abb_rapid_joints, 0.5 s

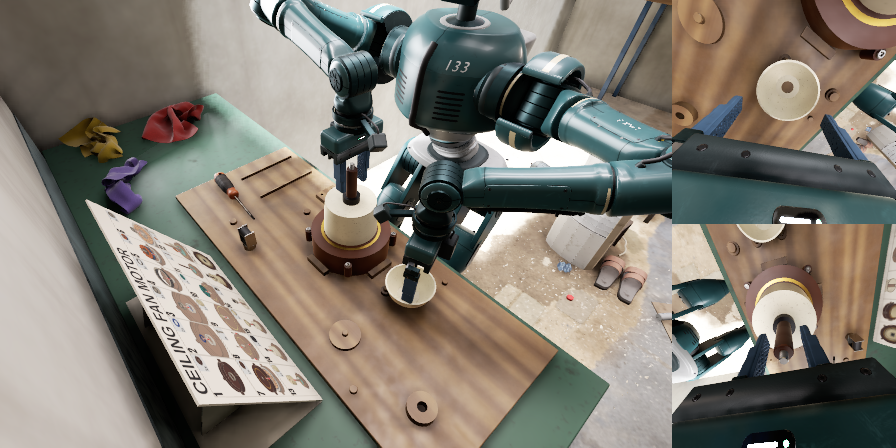R joints 118 7 -103 95 -62 80 -7, 385 43 1028, 0 0 -100, 100 -3 0, 44. L joints 113 58 -117 121 -84 77 -12, 388 238 924, 0 -1 -100, -95 -33 0, 110. Torso joints 359. Base. Camera 784 460 1485, -46 -54 -71, -75 66 -1
T_ROB_R: MoveAbsJ [118.3,7.4,-102.5,94.7,-62.1,80.0,-6.6], vmax, fine, tool0;
T_ROB_R: g_MoveTo 43.8;
T_ROB_L: MoveAbsJ [112.6,57.6,-117.3,120.5,-83.6,76.8,-11.6], vmax, fine, tool0;
T_ROB_L: g_MoveTo 110.0;
Set_torso [359.2];
Set_base [0.0,0.0,0.0];

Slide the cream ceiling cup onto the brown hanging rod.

T_ROB_R: MoveAbsJ [117.6,12.0,-96.4,87.2,-62.8,90.8,-36.7], vmax, fine, tool0;
T_ROB_R: g_MoveTo 45.3;
T_ROB_L: MoveAbsJ [110.8,54.6,-119.3,120.4,-85.7,73.2,-8.8], vmax, fine, tool0;
Set_base [0.0,-0.1,0.0];
